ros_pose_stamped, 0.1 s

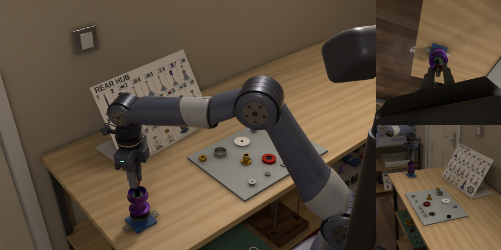R 510 317 158, -2 -1 -100, 58 -82 0, 22. Base. Camera -347 741 938, 69 -49 -54, -60 -80 -4
pose: {position: {x: 0.5097, y: 0.3174, z: 0.1581}, orientation: {x: 0.953, y: 0.304, z: -0.009, w: 0.002}}
gripper: {position: 0.0222}
base: {forward: 0.0000, left: 0.0000, turn_left: 0.000}

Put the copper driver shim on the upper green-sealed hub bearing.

pose: {position: {x: 0.5115, y: 0.3194, z: 0.1583}, orientation: {x: 0.952, y: 0.303, z: -0.049, w: 0.015}}
gripper: {position: 0.0003}
base: {forward: 0.0000, left: -0.0001, turn_left: 0.000}
